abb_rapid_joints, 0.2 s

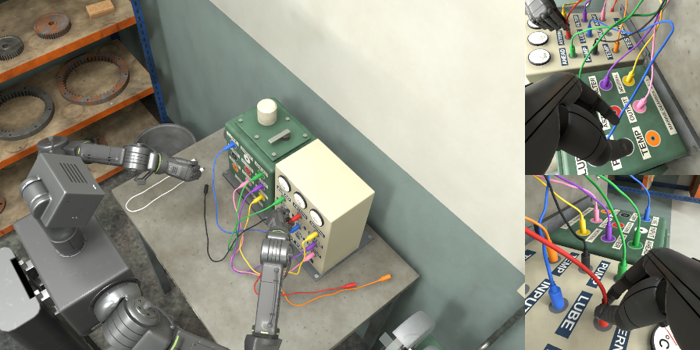R joints 37 43 -35 113 59 -51 -66, 572 -133 207, 81 2 -59, -2 100 0, 0, tips 16 32 105, 14 47 105, 6 37 54, -8 36 48, -19 35 43. L joints 16 61 -27 141 33 -57 -24, 457 198 187, 70 25 -67, -34 94 0, 9, tips 12 -24 104, 13 -55 105, 5 -36 62, -8 -34 56, -18 -33 50. Torso joints 791. Base. Camera 73 -689 1464, 35 47 -81, 80 -60 -1
T_ROB_R: MoveAbsJ [36.8,43.4,-34.9,112.8,58.8,-51.1,-65.6], vmax, fine, tool0;
T_ROB_R: g_MoveTo 0.0;
T_ROB_R: Set_thumb [15.5,31.6,104.9];
T_ROB_R: Set_index [13.9,47.0,105.5];
T_ROB_R: Set_middle [5.6,37.2,54.0];
T_ROB_R: Set_ring [-8.5,36.0,48.4];
T_ROB_R: Set_little [-18.6,35.0,43.4];
T_ROB_L: MoveAbsJ [15.6,60.9,-26.6,140.5,33.1,-57.4,-24.1], vmax, fine, tool0;
T_ROB_L: g_MoveTo 9.4;
T_ROB_L: Set_thumb [12.3,-23.6,104.3];
T_ROB_L: Set_index [12.8,-55.2,105.5];
T_ROB_L: Set_middle [5.5,-36.0,62.1];
T_ROB_L: Set_ring [-8.0,-33.8,55.6];
T_ROB_L: Set_little [-18.1,-32.8,50.2];
Set_torso [790.7];
Set_base [0.0,0.0,0.0];

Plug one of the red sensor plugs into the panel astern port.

T_ROB_R: MoveAbsJ [36.3,43.6,-34.7,113.9,57.7,-51.0,-64.6], vmax, fine, tool0;
T_ROB_R: Set_thumb [13.9,41.9,101.6];
T_ROB_R: Set_index [14.9,38.0,102.4];
T_ROB_R: Set_middle [5.5,37.2,54.3];
T_ROB_R: Set_ring [-8.5,36.1,48.3];
T_ROB_R: Set_little [-18.3,34.5,43.9];
T_ROB_L: MoveAbsJ [15.7,60.8,-26.7,140.3,33.2,-57.4,-24.2], vmax, fine, tool0;
T_ROB_L: Set_thumb [12.3,-23.5,104.3];
T_ROB_L: Set_index [12.5,-55.1,105.5];
T_ROB_L: Set_middle [5.4,-36.1,62.3];
T_ROB_L: Set_little [-18.0,-32.9,50.3];
